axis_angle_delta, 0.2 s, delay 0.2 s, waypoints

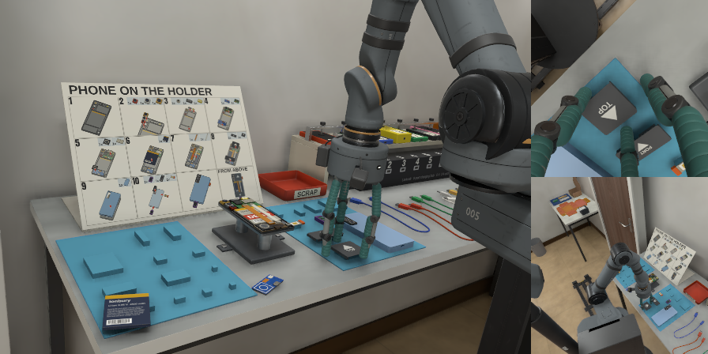R 223 -244 25, 0 -1 -100, 96 27 0, 67. Base. Camera 647 439 390, -34 -89 -30, -94 32 10

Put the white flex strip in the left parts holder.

position: 3.1 -2.4 4.4; rotation: -0.99 0.07 0.10 0.1; gripper: 4.4
base: 0.0 0.0 0.0
